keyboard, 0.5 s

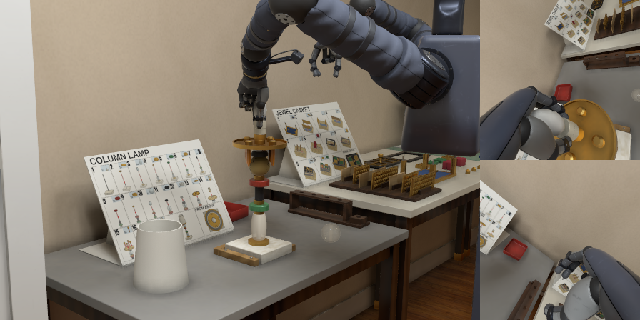R 258 87 1868, 0 100 0, -76 0 65, 50, tips 15 14 124, 24 79 125, 6 79 125, -10 40 67, -21 39 60. L 52 203 1599, 1 100 0, 3 0 -100, 22, tips 14 -26 124, 25 -63 126, 6 -63 125, -10 -43 56, -22 -42 51. Base. Camera 560, 0 19 98, 100 0 0

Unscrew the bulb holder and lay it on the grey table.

L> d1 q28 x15 thumb 2 -1 0
